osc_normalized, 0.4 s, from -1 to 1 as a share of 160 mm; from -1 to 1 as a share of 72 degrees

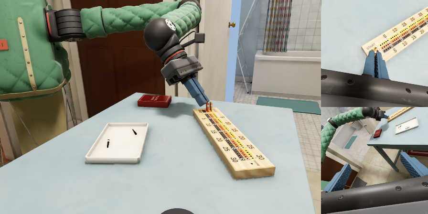R 647 -86 1058, -4 92 -39, 93 -11 -36, 110. L 788 527 843, 55 33 -77, 52 -86 -1, 4. Camera 1279 231 1038, -88 32 -35, 35 93 -3

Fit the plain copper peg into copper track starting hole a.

[0.000, 0.000, 0.000, 0.000, 0.000, 0.000, -1.00, 0.001, -0.001, -0.025, 0.000, 0.000, 0.000, 1.00]
